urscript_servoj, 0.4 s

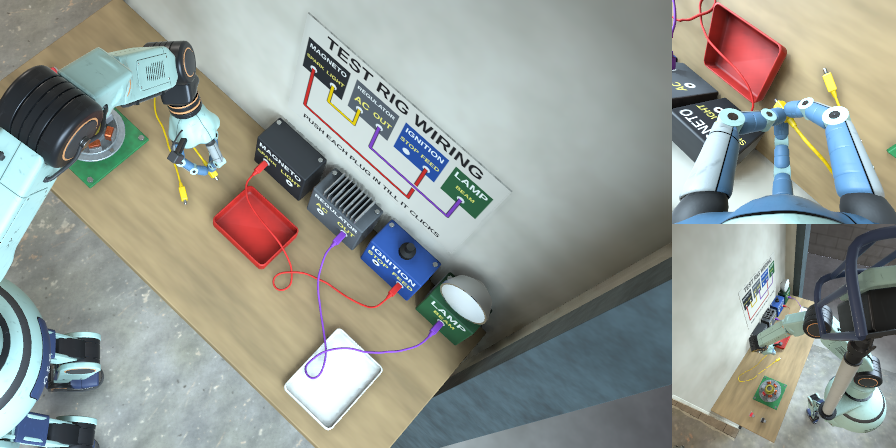R joints -55 37 95 142 -57 125, 364 352 87, 29 -35 -89, -64 62 -45, 3, tips 0 -6 139, 12 2 142, -11 2 142. Torso joints 287. Base. Camera 361 -276 1476, 16 34 -92, 99 -4 16
servoj([-0.9592, 0.6543, 1.6667, 2.4721, -1.0023, 2.1859])
rq_move(249)
set_thumb([0.000, -0.006, 0.139])
set_index([0.012, 0.002, 0.142])
set_middle([-0.011, 0.002, 0.142])
set_torso([0.287])
set_base([0.000, 0.000, 0.0000])

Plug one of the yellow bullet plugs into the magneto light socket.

servoj([-0.8769, 0.5380, 1.8188, 2.4712, -0.7420, 1.8982])
rq_move(229)
set_thumb([0.000, 0.007, 0.131])
set_index([-0.017, -0.009, 0.119])
set_middle([0.016, -0.009, 0.121])
set_base([0.000, 0.000, 0.0001])
